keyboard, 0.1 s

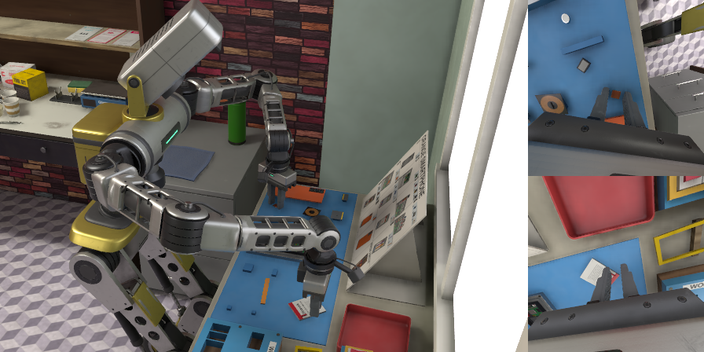R 135 940 955, 0 100 0, -27 0 -96, 18. L 55 982 1433, 0 100 0, -73 0 69, 26. Base. Camera 994, 1 53 85, 100 -2 0

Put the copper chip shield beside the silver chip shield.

L> f1
